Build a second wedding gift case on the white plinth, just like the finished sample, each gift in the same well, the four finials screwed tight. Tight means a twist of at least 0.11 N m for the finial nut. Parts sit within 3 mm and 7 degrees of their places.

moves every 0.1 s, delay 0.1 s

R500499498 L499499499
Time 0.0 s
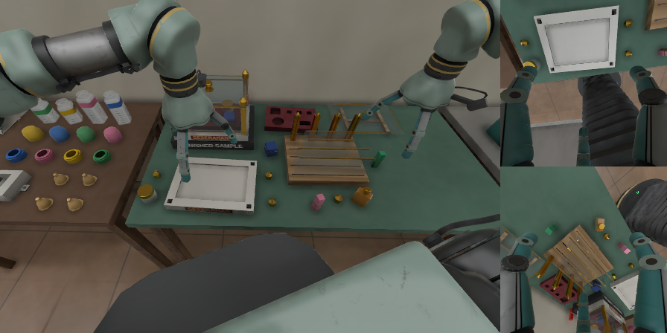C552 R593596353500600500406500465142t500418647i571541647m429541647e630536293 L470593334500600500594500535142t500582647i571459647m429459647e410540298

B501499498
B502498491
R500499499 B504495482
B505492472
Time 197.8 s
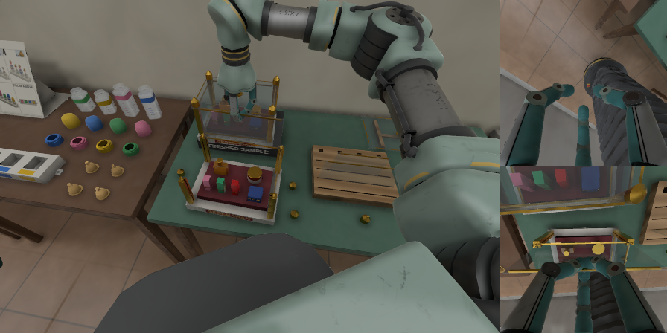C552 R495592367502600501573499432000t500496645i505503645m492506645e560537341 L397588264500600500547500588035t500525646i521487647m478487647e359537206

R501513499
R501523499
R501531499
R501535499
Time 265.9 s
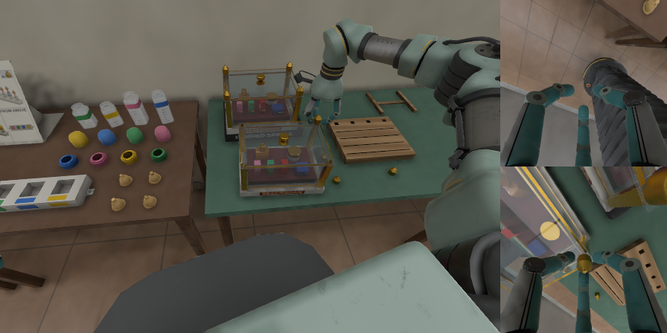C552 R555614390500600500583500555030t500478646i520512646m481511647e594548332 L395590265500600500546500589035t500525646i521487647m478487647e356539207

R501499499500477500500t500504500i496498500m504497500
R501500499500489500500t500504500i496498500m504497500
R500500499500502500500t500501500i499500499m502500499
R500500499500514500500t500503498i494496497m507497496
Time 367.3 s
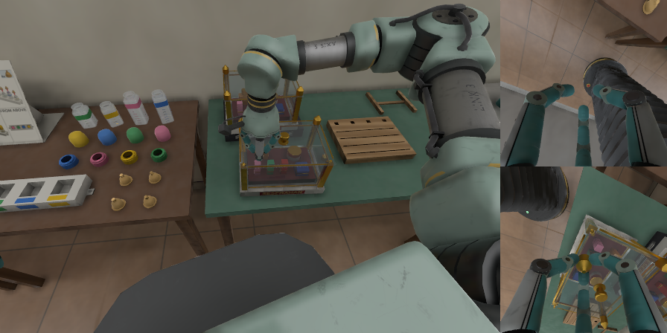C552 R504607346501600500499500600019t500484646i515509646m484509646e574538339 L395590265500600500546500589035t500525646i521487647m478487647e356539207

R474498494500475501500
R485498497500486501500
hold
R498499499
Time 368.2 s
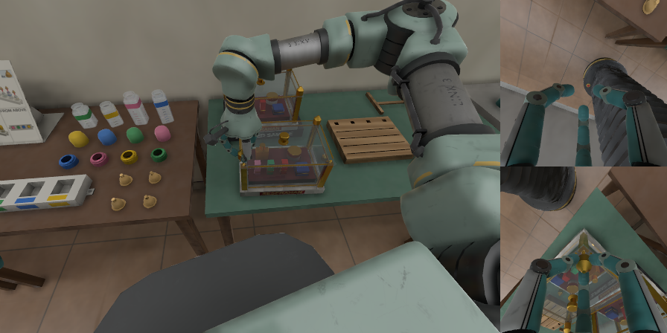C552 R494607344500600500470500595019t500484646i515509646m484509646e563536341 L395590265500600500546500589035t500525646i521487647m478487647e356539207

R502519499
R502518499i487491493m514492492
R502515499
R501511499
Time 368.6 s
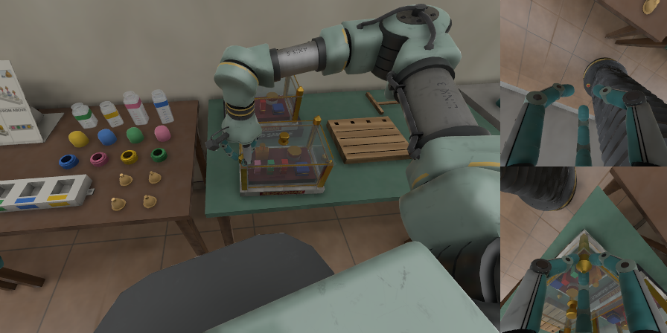C552 R495612344500600500470500595019t500484646i515509646m484509646e563539342 L395590265500600500546500589035t500525646i521487647m478487647e356539207

hold
hold
hold
R500500499501507500500
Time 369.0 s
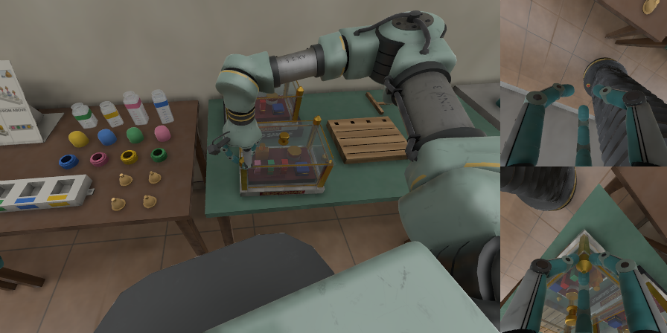C552 R495614344500600500470500595019t500484646i515509646m484510646e563540342 L395590265500600500546500589035t500525646i521487647m478487647e356539207

R500500499501516500500
R500500499500529500500
R500500499500542500500
R499500499500557500500
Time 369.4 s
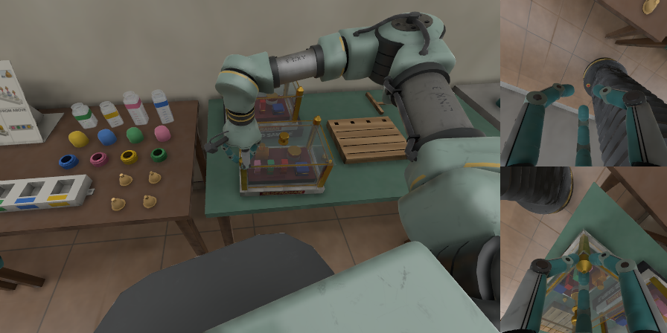C552 R495614344500600500483500599019t500484646i515509646m484510646e563541342 L395590265500600500546500589035t500525646i521487647m478487647e356539207

R499500499500568500500
R499500499500575500500
R499500500500578500500
R499500500500579500500
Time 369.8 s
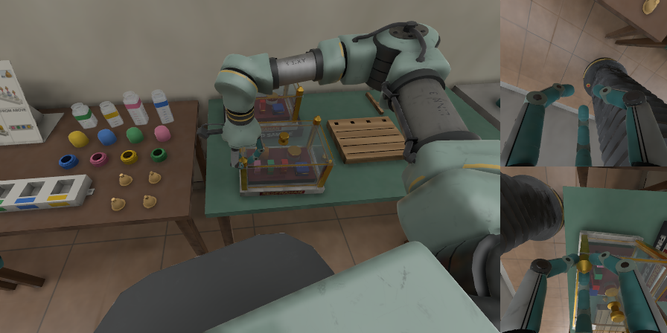C552 R494614344500600500547500588019t500484646i515509646m484510646e563545342 L395590265500600500546500589035t500525646i521487647m478487647e356539207

R500500500500580500500
R500500500500580500500i487492493m513490493
R500500501500580500500
R500500501500580500500
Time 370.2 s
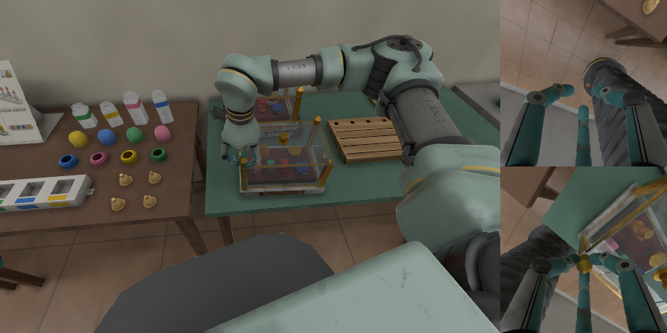C552 R494614345500600500597500523019t500484646i516509646m484510646e564550343 L395590265500600500546500589035t500525646i521487647m478487647e356539207

R501500500500580500500e499522499
R501500500500580499500
R501500500500580499500
R501500500500580500500
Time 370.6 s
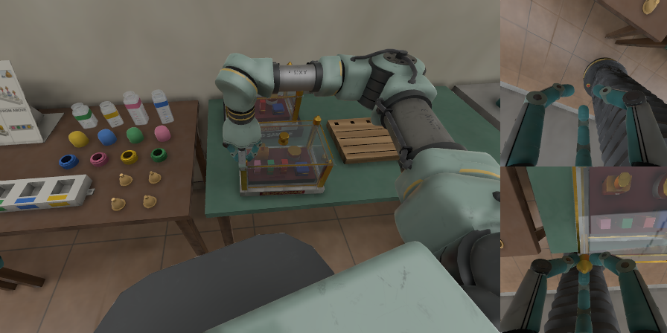C552 R494614345500600500582500442019t500484646i516509646m484510646e565556342 L395590265500600500546500589035t500525646i521487647m478487647e356539207

R501500500500579500500
R502500499500579500500e497525497
R502500499500580500500
R502500499500580500500
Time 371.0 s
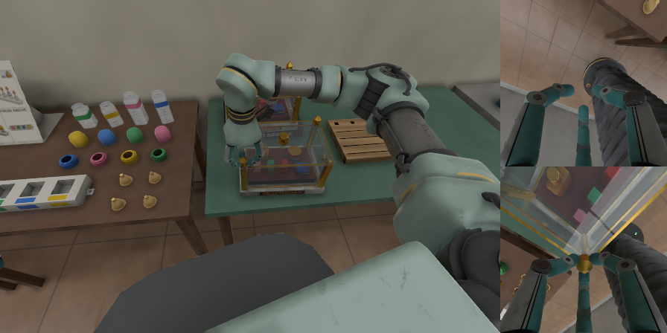C552 R495615345499600500510500401019t500484646i516509646m484510646e565563342 L395590265500600500546500589035t500525646i521487647m478487647e356539207

R501500499500580500500
R501500498500579500500
R501500498500577500500
R501500498500571500500e497511498
